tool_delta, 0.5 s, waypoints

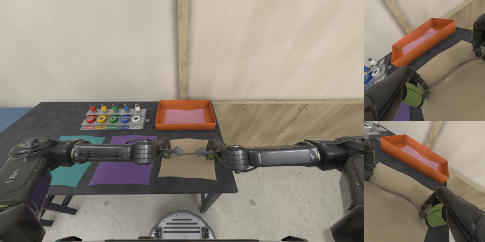R 122 529 281, -15 99 1, 5 0 100, 0, tips 15 38 123, 16 56 124, 7 45 62, -10 43 56, -22 42 51. L -63 530 288, 15 99 -3, -7 -2 -100, 0, tips 16 -37 122, 17 -54 123, 6 -45 63, -10 -43 56, -22 -42 51. Base. Head 0 46. Camera 1394, 0 72 70, 100 0 0

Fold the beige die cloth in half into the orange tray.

R504500471500500500500t500502499i500497499m500499501r500500500l500500500 L504500470502500500500t500497499i500503499m500500500r501500500l501500501 B500500500
